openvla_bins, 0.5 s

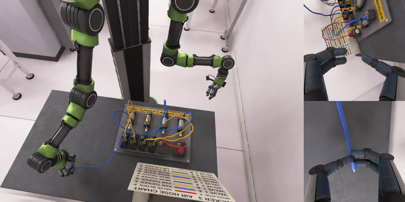R -442 382 958, 19 72 67, -12 69 -71, 0, tips 0 -10 127, 12 4 131, -12 8 130. L 351 -17 1055, -54 84 -7, 38 32 87, 31, tips 0 24 129, 12 -24 130, -12 -24 130. Base. Camera 1073, 2 -51 -86

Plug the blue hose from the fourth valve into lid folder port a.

128 128 128 128 128 128 0 128 128 128 128 128 128 128 128 128 128 128 128 128 128 128 63 128 128 128 128 128 128 128 128 128 128 128 128
